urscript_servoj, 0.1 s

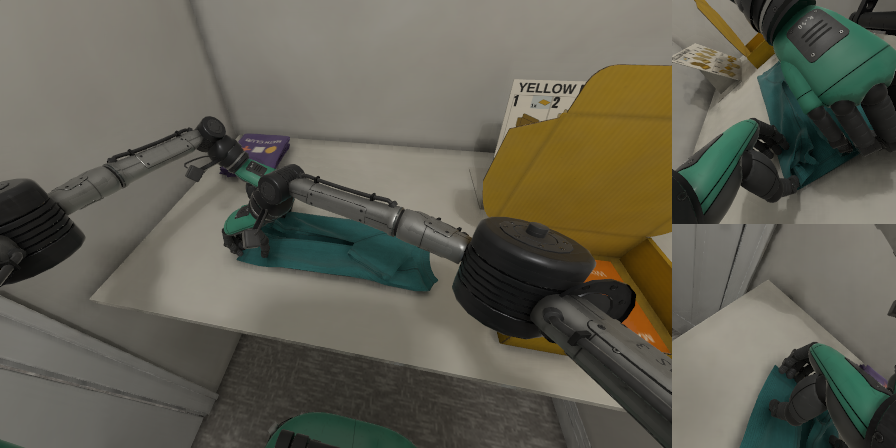R joints 78 -13 -85 58 83 -52 -25, 435 280 23, 1 1 -100, 0 100 1, 41, tips 15 19 124, 21 75 125, 4 75 125, -13 76 122, -28 77 110. L joints 78 49 -76 60 118 -77 -86, 564 281 24, -1 -2 -100, 0 100 -2, 41, tips 15 -19 124, 21 -75 126, 4 -75 125, -13 -75 122, -28 -78 109. Torso joints 221. Base. Head 11 39. Camera 149 17 470, 66 15 -74, 20 -98 -3
servoj([1.3698, -0.2249, -1.4902, 1.0174, 1.4461, -0.9042, -0.4284]) # right
rq_move(146) # right
set_thumb([0.015, 0.019, 0.124]) # right
set_index([0.021, 0.075, 0.125]) # right
set_middle([0.004, 0.075, 0.125]) # right
set_ring([-0.013, 0.076, 0.122]) # right
set_little([-0.028, 0.077, 0.110]) # right
servoj([1.3651, 0.8498, -1.3288, 1.0548, 2.0547, -1.3464, -1.5023]) # left
rq_move(145) # left
set_thumb([0.015, -0.019, 0.124]) # left
set_index([0.021, -0.075, 0.126]) # left
set_middle([0.004, -0.075, 0.125]) # left
set_ring([-0.013, -0.075, 0.122]) # left
set_little([-0.028, -0.078, 0.109]) # left
set_torso([0.221])
set_base([0.000, 0.000, 0.0000])
set_head([0.1998, 0.6792])

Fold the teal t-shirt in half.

servoj([1.3666, -0.2270, -1.4912, 1.0129, 1.4447, -0.9018, -0.4315]) # right
set_thumb([0.015, 0.019, 0.125]) # right
servoj([1.3623, 0.8440, -1.3283, 1.0482, 2.0532, -1.3436, -1.5059]) # left
rq_move(144) # left
set_little([-0.028, -0.077, 0.109]) # left
set_base([0.000, 0.000, -0.0002])
